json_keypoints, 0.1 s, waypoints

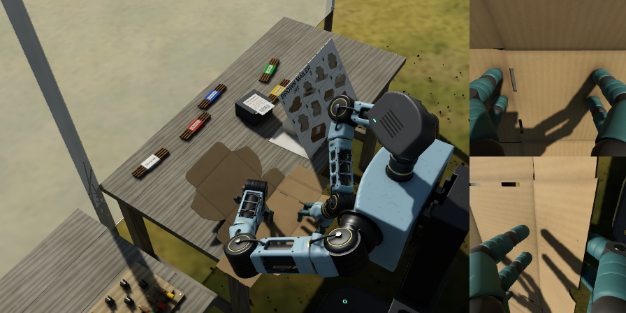R 307 -51 19, 50 -1 -87, -87 1 -50, 41, tips 19 -28 131, 19 29 131, -19 29 131, -19 -28 131. L 443 70 15, 1 0 -100, -2 -100 0, 100, tips 19 58 131, 19 -58 131, -19 -59 131, -19 58 131. Base. Camera -124 867 1495, 42 -52 -75, -81 -58 -6
{"right": {"points": [247.7, -50.0, 123.2, 333.8, -51.2, 34.3, 281.1, -50.7, 4.1], "thumb": [18.7, -28.0, 131.2], "index": [18.6, 29.0, 131.1], "middle": [-18.6, 29.0, 130.7], "ring": [-18.6, -27.7, 131.2]}, "left": {"points": [442.7, 70.3, 135.2, 442.4, 10.2, 15.3, 444.2, 129.9, 15.1], "thumb": [18.6, 57.7, 131.1], "index": [18.6, -58.3, 130.9], "middle": [-18.6, -58.5, 130.7], "ring": [-18.6, 57.7, 130.9]}, "base": [0.0, 0.0, 0.000]}

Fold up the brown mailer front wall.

{"right": {"points": [265.8, -58.9, 154.2, 339.4, -59.9, 54.7, 284.2, -59.3, 31.9], "thumb": [18.7, -27.9, 131.4], "index": [18.6, 27.5, 130.5], "middle": [-18.6, 26.7, 130.7], "ring": [-18.6, -28.4, 131.3]}, "left": {"points": [441.2, 71.0, 125.1, 441.5, 11.0, 5.0, 443.8, 131.3, 5.1], "thumb": [18.6, 58.5, 131.0], "index": [18.6, -58.0, 131.2], "middle": [-18.6, -57.7, 131.2], "ring": [-18.6, 58.5, 131.6]}, "base": [0.4, 0.0, 0.000]}
